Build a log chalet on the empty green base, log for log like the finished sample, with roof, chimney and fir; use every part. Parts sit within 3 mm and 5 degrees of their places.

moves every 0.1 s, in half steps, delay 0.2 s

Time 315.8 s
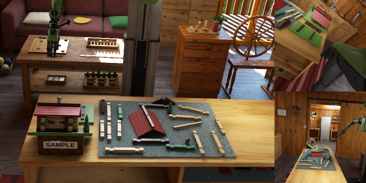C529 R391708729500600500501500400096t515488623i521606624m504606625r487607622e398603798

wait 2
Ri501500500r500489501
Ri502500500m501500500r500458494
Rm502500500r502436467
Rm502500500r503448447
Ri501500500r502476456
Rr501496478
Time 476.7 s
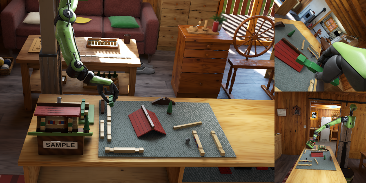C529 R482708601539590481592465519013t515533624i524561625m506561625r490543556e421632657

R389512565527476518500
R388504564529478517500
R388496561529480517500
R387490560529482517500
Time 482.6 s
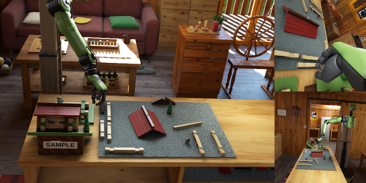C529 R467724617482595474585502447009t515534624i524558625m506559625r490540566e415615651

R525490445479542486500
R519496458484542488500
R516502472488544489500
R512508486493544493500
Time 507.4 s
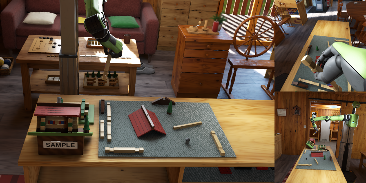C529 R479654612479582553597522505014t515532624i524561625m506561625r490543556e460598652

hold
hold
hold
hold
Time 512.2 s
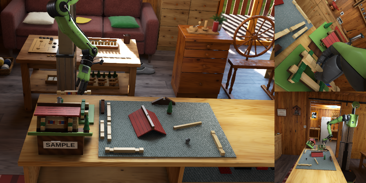C529 R440728649469595492512496401013t516533624i524561625m506561625r490543556e411622668

R501536499
R503518500
Rt500507498i499496499m500496498
hold
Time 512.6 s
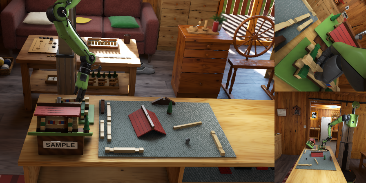C529 R439739649470595498510501400013t516533624i524561625m506561625r490543556e408630674

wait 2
R500500500500500500500
hold
R499500499
hold
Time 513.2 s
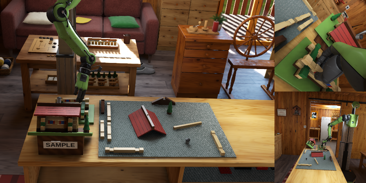C529 R439739649470595498509501400014t516532624i524561625m506561625r490543556e409631674

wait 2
R501500501
R501500501501496504500
R501504501501494507500
R501506501
R501508501
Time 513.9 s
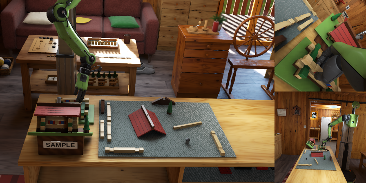C529 R439739648469595498511501401014t516532624i524561625m506561625r490543556e409631674

R500508500501500499500
R499508499
R499508499500502500500
R500508500
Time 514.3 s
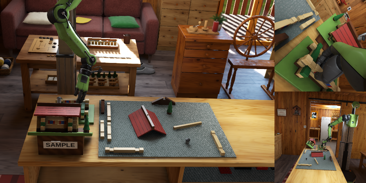C529 R439740649468595498512502401014t516532624i524561625m506561625r490543556e409633676

hold
hold
R500500500t500509497
Rt499508498
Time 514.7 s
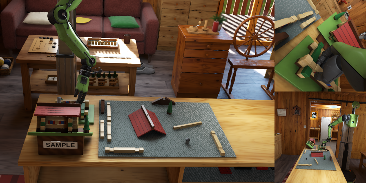C529 R439742648467595499511502401014t516532624i524561625m506561624r490543556e409634676

Rt500504499i500498500m500498500
Rt501500500i500500501m500499500
Rt500499500i500502500m500502500
Rt500497500i500503500m500503500
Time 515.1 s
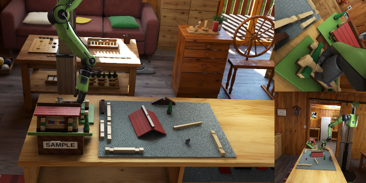C529 R439742648467595499511502401014t515532624i524561625m506561625r490543556e409634676

Rt500497500i500504499m500504500
hold
Rm500502500r500498504
Rt500499500r500499505
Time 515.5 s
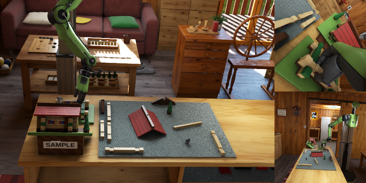C529 R439742648467595499511502401020t516529624i524564626m507564625r490543556e409634676

R501490501t499498500i500502500m500502500r500499505
R500474503497500500500r500499506
R510456499494496500500i499501500
R527448494493492498500r500499504
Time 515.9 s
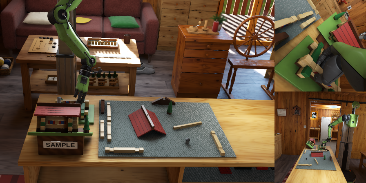C529 R439741649468595498511502401024t516528624i524566625m507566625r490542560e409634676

R547456490500478497500
R567474485510460496500
R579494483519446497500
R579506483524438497500r500500501
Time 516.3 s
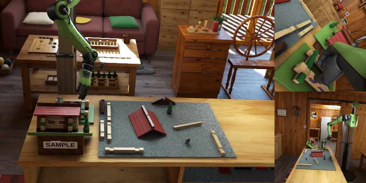C529 R444732647469595493519499402026t515526624i523567625m507567625r490541565e411626669

R572510484524434497500
R567508485523434495500
R563504486522434494500
R559498487520434492500
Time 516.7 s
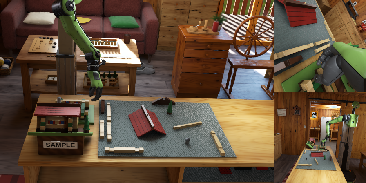C529 R460732644474596496558512420026t515526624i523567625m507567625r490540566e419619662

R554492488519432491500
R550486490516432488500
R541480492515436487500
R533476495513442485500
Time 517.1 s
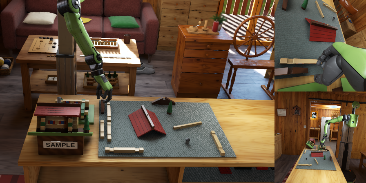C529 R472732641479598498589518458026t515526624i523567625m507567625r490541566e426615659

R524474494509452486500
R516478497506464489500
R510484499505476493500
hold
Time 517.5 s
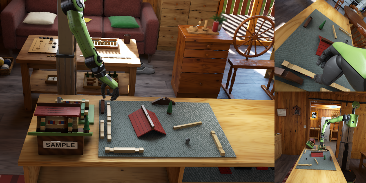C529 R480727640490599500599510501026t515526624i523567625m507567625r490541566e431614657

hold
hold
hold
R500502500500500500500
R500510500e500510500
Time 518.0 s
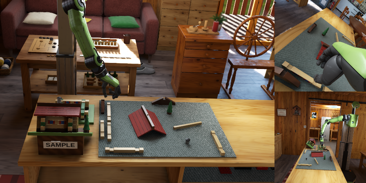C529 R481725639493600501599507511026t515526624i523567625m507567625r490541566e432613656

R500526500e500526500
R500542500e499542501
R501552499e494552503
R501556499e493556504
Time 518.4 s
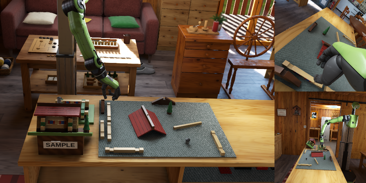C529 R481728640493600501599507511026t515526624i523567625m507567625r490541566e432616656

R501554499e494554503
R501544499e501544499
R501530499e507528496
hold
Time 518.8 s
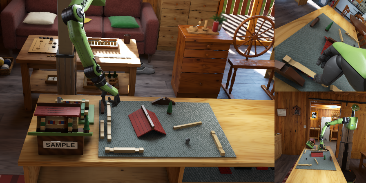C529 R481739640494600500599506511026t515526624i523567625m507567625r490541566e431627657

hold
hold
hold
hold
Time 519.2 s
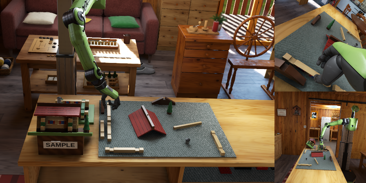C529 R481742639493600501599507511026t515526624i523567625m507567625r490541566e432630656

R500516503493500495500
R500530506485502492500
R498538504483502491500
R499536501483502491500
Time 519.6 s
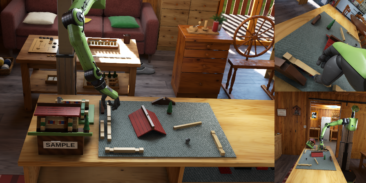C529 R481744640495600498599506511026t515526624i523567625m507567625r490541566e431632657

R499532501488500492500
R499524501492500494500
R500514500
hold
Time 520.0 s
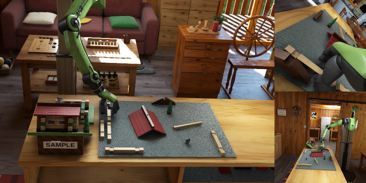C529 R481751640500599488600501510026t515526624i523567625m507567625r490541566e425641662

hold
Rt500503500i500497500m500496500
Rt500504500i500496500
Rm500496500
Rt500504500i500496500m500495500
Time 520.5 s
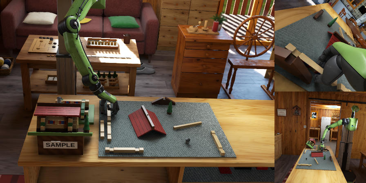C529 R481752640501599487600500509026t515526624i523567625m507567625r490541566e425644664

Ri500496500
Rt500503500i500496500m500495500
Rt500499500i500496500m500501500
Rt500504499i500499500m500498499r500500499
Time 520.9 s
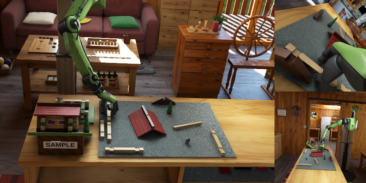C529 R481752640501599487600500509016t515531624i523562625m507562625r490541566e425644664

Rt501510497i500498499m499496498r500500497
Rt501514496i499496498m499494497
R501498501r500500497
R501486501503500503500i499494498m500493498r500500497
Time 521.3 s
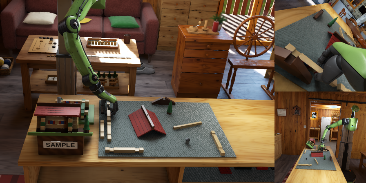C529 R481752640501599487600500509014t515531624i524561625m506561625r490541564e425644664

R501472499508500506500m500494498r500500497
R501466499512500508500r500500497
R501468499512498508500r500500497
R500480500
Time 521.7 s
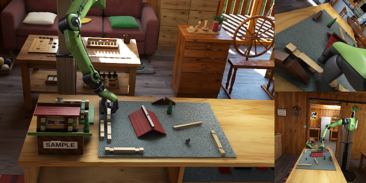C529 R481749639498600491600503510014t515532624i523561625m506560625r490541561e426640662

Rr500501497
hold
hold
R500494500r499501499
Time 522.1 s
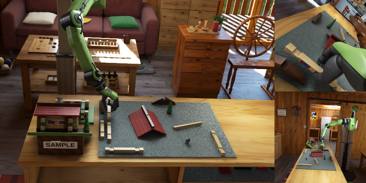C529 R481745640495600495599505511014t515532624i523561625m506560625r490541557e429634658

R501482501e500482500
R501466501e500466500
R499450501e504450496
R499442501e507442493
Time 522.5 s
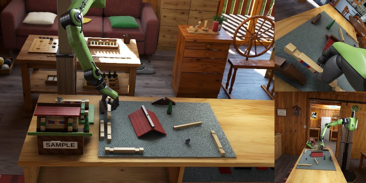C529 R482743640496600495599505511014t515532624i523561625m506560625r489542556e429633659

R499442501e507444493
R499450501e501450499
R499462501499502499500e493464504
R497478503e493482504
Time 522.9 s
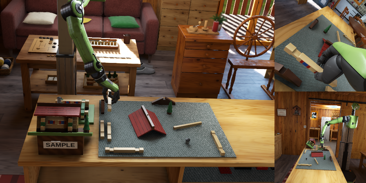C529 R482732640495600496599506511014t515532624i523561625m506560625r489542556e430622658

hold
hold
hold
hold
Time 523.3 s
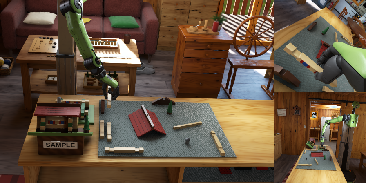C529 R481728640495600495599505510014t515532624i523561625m506560625r489542556e429617658

hold
B493500500
B479500500
B465500500
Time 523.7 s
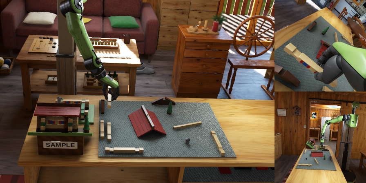C529 R481728640495600495599505510014t515532624i523561625m506560625r489542556e429617658

R490498498 B461500499
B468500499
B484500499
hold
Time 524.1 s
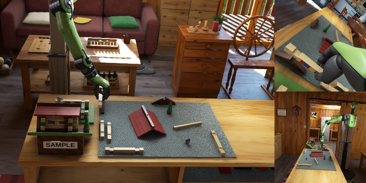C529 R467728638495600495599505510014t515532624i523561625m506560625r489542556e417617657

hold
hold
hold
hold
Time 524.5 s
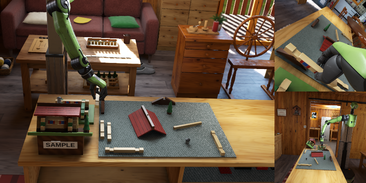C529 R466728638495600495599506510014t515532624i523561625m506560625r489542556e413617657

hold
hold
hold
hold
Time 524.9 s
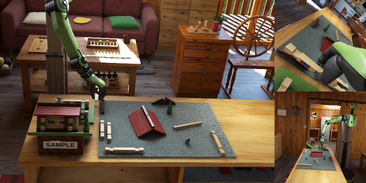C529 R464728638496600495599505510014t515532624i523561625m506560625r489542556e413617657

hold
R489504497500510503500
R482510495501524507500
R476516492502538509500
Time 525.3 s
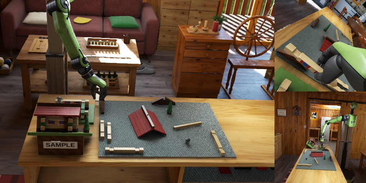C529 R465728638495600495599505510014t515532624i523561625m506560625r489542556e413617657

R468518489502546511500
R460518485499556511500
R453516484499564511500
R450514483497566508500
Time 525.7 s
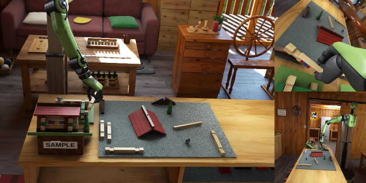C529 R459732636487599499597513481014t515532624i523561625m506560625r489542556e411618658

R448512485495566507500
R447508483491566505500
R446504485489566502500
R443500484486566499500
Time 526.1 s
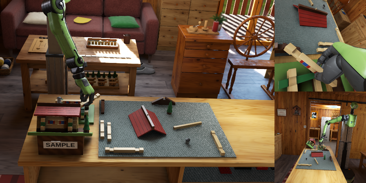C529 R448735633482598505576517438014t515532624i523561625m506560625r489542556e407618659

R440496484485564498500
R440494487483562496500
R444494489482556495500
R455502492486542496500
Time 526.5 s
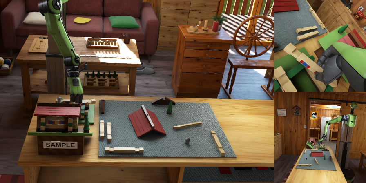C529 R436734629485599503539509408014t515532624i523561625m506560625r489542556e403619661

R471514494492526497500
R486522496497512500500
R496524498
R500516500
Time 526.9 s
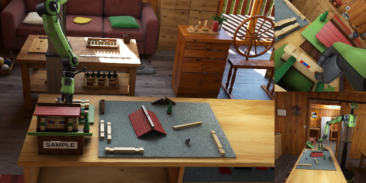C529 R428736627488599498513500401014t515532624i523561625m506560625r489542556e399622664

Rt500511497m500494497r500501500
hold
hold
R500500500501500499500
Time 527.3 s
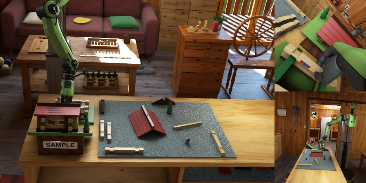C529 R428739627487599498512500401013t515532624i523561625m506560625r489543556e398626667

hold
R500502500501502499500
R500506500
R500508500
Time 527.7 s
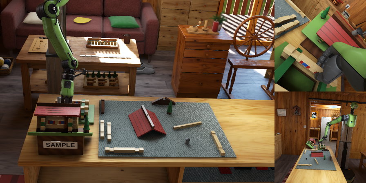C529 R428739627488599499512500401014t515532624i523560625m507560625r489543556e398626667

R500508500
R501510501
R501510501
R499506501
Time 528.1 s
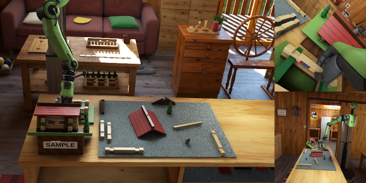C529 R428741627488599499512501401013t515532624i523560625m507560625r489543556e398628668

R500502500
hold
hold
hold
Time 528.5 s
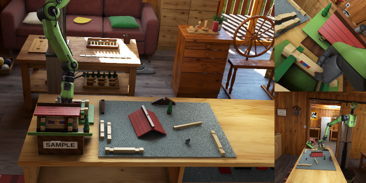C529 R428742627488599499511501401013t515532624i523560625m507560625r489543556e398629669

R500500500t500506499i500497499m500497499
Rt500501500i500499500m500499500
Rt500499500i500502500m500502500
Rt500498500i500503500m500503500
Rt500497500i500504500m500504500
hold
Rm500503500r500499502
Ri500501500r501498506
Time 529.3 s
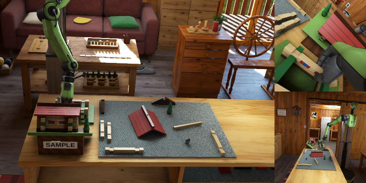C529 R428742627488599499511501401020t515528624i524564625m507564625r489543556e398630669

R500490500t500498500i500502500m500503500r501497507
R500472500499500499500i500502500r500498507
R510462499499496499500t501500500i500501500m499500500r500499504
R527462500500492497500t500501500
